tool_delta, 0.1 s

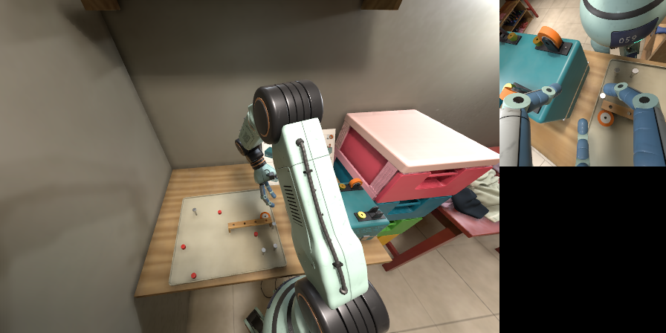R 115 566 407, 50 72 -49, -84 55 -5, 72, tips 0 -44 147, 38 22 146, -39 22 147. Base. Camera 757, 0 69 72, 100 0 0

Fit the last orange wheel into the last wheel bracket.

R485534496510504455499t500499500i500500500m499501500 B500500500
